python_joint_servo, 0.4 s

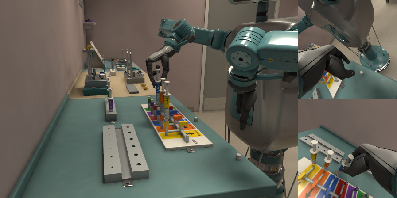R joints 113 28 -93 125 60 -76 103, 458 -1 169, 2 27 -96, 100 9 4, 3, tips 16 34 124, 16 58 125, 7 45 63. L joints 92 90 -79 136 126 -78 -72, 267 273 113, 0 0 -100, 41 91 0, 16, tips 15 -25 125, 16 -69 125, 6 -43 74. Torso joints 251. Base. Camera 573 833 335, -10 -96 -26, -99 10 0
right.servo_j([1.974, 0.485, -1.616, 2.182, 1.050, -1.328, 1.798])
right.gripper.move(0.003)
right.move_thumb(0.016, 0.034, 0.124)
right.move_index(0.016, 0.058, 0.125)
right.move_middle(0.007, 0.045, 0.063)
left.servo_j([1.599, 1.573, -1.385, 2.379, 2.204, -1.367, -1.249])
left.gripper.move(0.016)
left.move_thumb(0.015, -0.025, 0.125)
left.move_index(0.016, -0.069, 0.125)
left.move_middle(0.006, -0.043, 0.074)
torso.move(0.251)
base.move(0.000, 0.000, 0.000)

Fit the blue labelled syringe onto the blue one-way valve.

right.servo_j([1.960, 0.495, -1.627, 2.207, 1.013, -1.326, 1.813])
right.gripper.move(0.000)
right.move_thumb(0.019, 0.059, 0.114)
right.move_index(0.021, 0.032, 0.114)
left.move_index(0.016, -0.068, 0.124)
